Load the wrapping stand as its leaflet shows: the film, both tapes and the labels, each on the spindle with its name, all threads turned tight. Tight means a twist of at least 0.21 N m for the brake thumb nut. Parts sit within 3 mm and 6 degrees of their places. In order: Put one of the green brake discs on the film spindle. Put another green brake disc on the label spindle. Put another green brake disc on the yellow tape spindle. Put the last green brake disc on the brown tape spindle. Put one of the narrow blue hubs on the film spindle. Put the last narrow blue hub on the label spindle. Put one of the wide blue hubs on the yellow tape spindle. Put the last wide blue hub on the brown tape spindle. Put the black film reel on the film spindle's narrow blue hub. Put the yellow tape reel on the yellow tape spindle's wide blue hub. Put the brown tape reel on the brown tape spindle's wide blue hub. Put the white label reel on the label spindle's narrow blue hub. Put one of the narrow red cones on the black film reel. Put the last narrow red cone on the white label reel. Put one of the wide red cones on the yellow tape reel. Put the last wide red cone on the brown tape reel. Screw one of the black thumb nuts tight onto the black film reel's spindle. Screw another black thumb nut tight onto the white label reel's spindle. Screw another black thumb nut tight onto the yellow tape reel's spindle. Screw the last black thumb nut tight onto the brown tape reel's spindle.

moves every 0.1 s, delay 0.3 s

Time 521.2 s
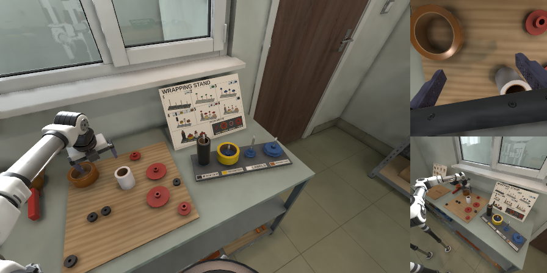C542 R393640361487598516578500563110e415576263

R466509503501497502500
R482505502501498501500
R494502502
hold
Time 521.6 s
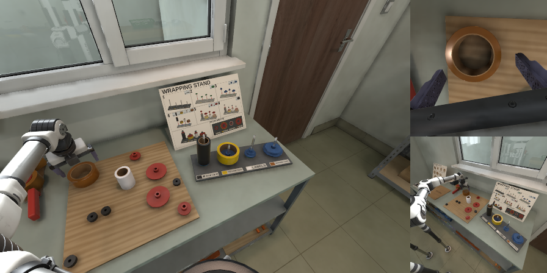C542 R374644362484597517574500567110e416579267

hold
hold
hold
R501509502
R501518504
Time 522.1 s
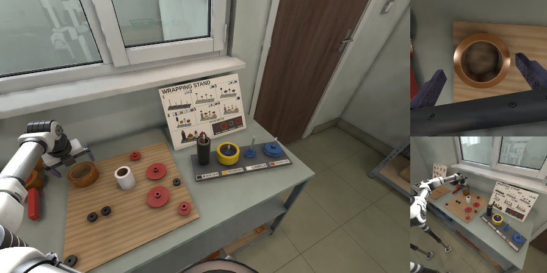C542 R372645362484597518574500567110e416580268

R501525504
R500524502
R500524500
R500521500
R500513501
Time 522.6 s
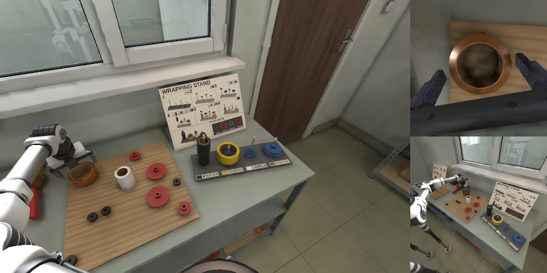C542 R373652363484597518574500567110e417584270

R500505500
hold
R500500499500500500494
hold
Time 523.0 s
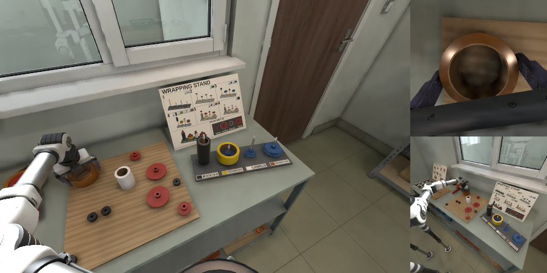C542 R373659363484597518574500567110e417587271

hold
hold
R500500500500500500494
hold
